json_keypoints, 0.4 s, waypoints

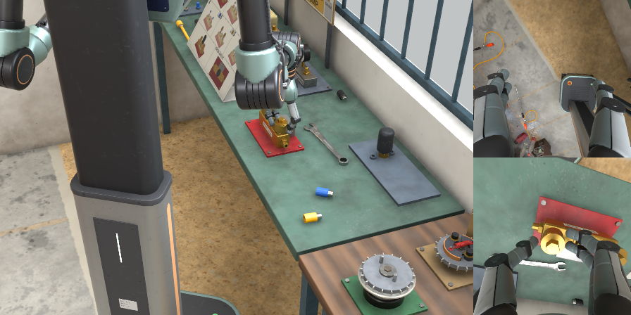R 324 -278 73, 0 0 -100, 64 77 0, 42, tips 0 -31 145, 12 29 146, -12 29 146. L 332 269 195, 25 8 -97, -1 -100 -8, 126, tips 0 75 145, 12 -74 147, -12 -74 147. Base. Camera -1138 -524 1043, 78 20 -59, 24 -97 -1
{"right": {"points": [324.4, -278.1, 192.9, 304.0, -301.8, 72.9, 343.9, -253.8, 72.9], "thumb": [0.0, -30.6, 145.3], "index": [11.5, 28.9, 146.3], "middle": [-11.5, 29.0, 146.3]}, "left": {"points": [302.3, 260.2, 311.1, 330.9, 196.6, 189.1, 332.7, 342.1, 201.1], "thumb": [0.0, 75.1, 145.4], "index": [11.5, -74.1, 146.5], "middle": [-11.5, -74.1, 146.5]}, "base": [0.0, 0.0, 0.000]}

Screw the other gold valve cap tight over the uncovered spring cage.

{"right": {"points": [323.8, -277.7, 192.5, 329.7, -307.8, 72.4, 317.2, -246.9, 72.7], "thumb": [0.0, -31.2, 145.2], "index": [11.5, 28.9, 146.2], "middle": [-11.5, 28.9, 146.3]}, "left": {"points": [302.5, 260.3, 311.0, 331.0, 196.7, 189.1, 332.8, 342.3, 201.0]}, "base": [0.0, 0.1, 0.001]}
